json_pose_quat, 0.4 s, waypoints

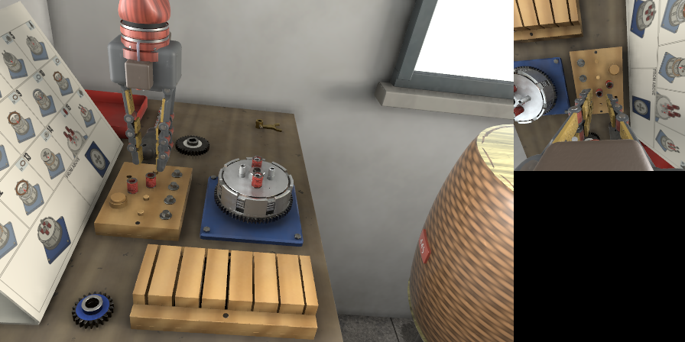R 675 37 910, 0 0 -100, 98 17 0, 28. Base. Camera 432 551 1256, 11 -83 -55, -97 -20 12
{"arm": {"position": [0.675, 0.037, 0.910], "rotation": [0.000, -0.643, -0.766, 0.002], "gripper": 0.028}, "base": [0.000, 0.000, 0.000]}

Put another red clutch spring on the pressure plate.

{"arm": {"position": [0.676, 0.037, 0.880], "rotation": [-0.001, -0.626, -0.780, 0.002]}}
